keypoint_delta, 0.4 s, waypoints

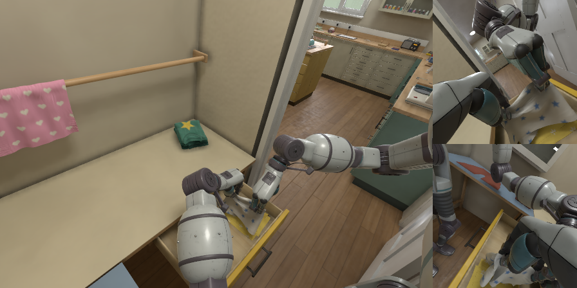R 240 661 484, 0 100 0, -69 0 -72, 0, tips 19 44 153, 30 61 154, 9 62 155. L 151 674 562, 24 94 25, -65 35 -68, 0, tips 23 -47 154, 31 -66 156, 6 -60 154. Base. Camera 1526, 7 61 79, 99 -12 0

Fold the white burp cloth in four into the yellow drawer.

R525495520500500500500500500t508539483i498475487m498488493 L525498519498500498498500498t503459481i498527486m501511494 B500500500
